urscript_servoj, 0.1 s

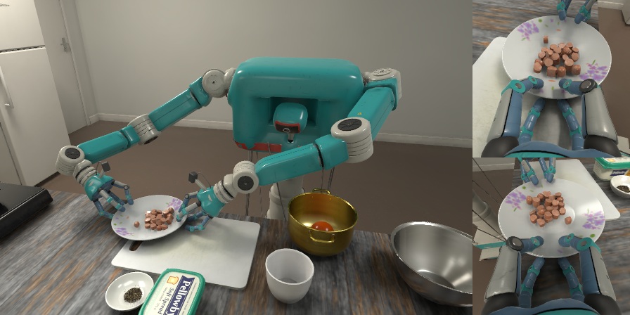R joints 21 55 0 64 107 -96 43, 448 -459 35, 13 80 -59, 63 -52 -57, 36, tips 0 -25 123, 24 0 123, 0 25 123, -25 0 123. L joints 84 -2 -90 59 -97 20 -42, 452 -262 33, 17 -76 -62, -58 -59 56, 36, tips 0 25 123, 25 0 123, 0 -24 123, -25 0 123. Torso joints 368. Camera 1101 29 551, -88 -20 -43, -22 98 0
servoj([0.3700, 0.9675, 0.0086, 1.1144, 1.8600, -1.6734, 0.7453]) # right
rq_move(181) # right
set_thumb([0.000, -0.025, 0.123]) # right
set_index([0.024, 0.000, 0.123]) # right
set_middle([0.000, 0.025, 0.123]) # right
set_ring([-0.025, 0.000, 0.123]) # right
servoj([1.4746, -0.0330, -1.5693, 1.0277, -1.6895, 0.3490, -0.7306]) # left
rq_move(183) # left
set_thumb([0.000, 0.025, 0.123]) # left
set_index([0.025, 0.000, 0.123]) # left
set_middle([0.000, -0.024, 0.123]) # left
set_ring([-0.025, 0.000, 0.123]) # left
set_torso([0.368])

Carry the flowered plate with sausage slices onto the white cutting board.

servoj([0.4991, 0.9446, -0.0631, 0.9647, 1.8268, -1.7531, 0.6473]) # right
servoj([1.4710, -0.0552, -1.5587, 0.9924, -1.6627, 0.3557, -0.7689]) # left
rq_move(182) # left
set_index([0.024, 0.000, 0.123]) # left
set_middle([0.000, -0.025, 0.123]) # left
set_ring([-0.024, 0.000, 0.123]) # left
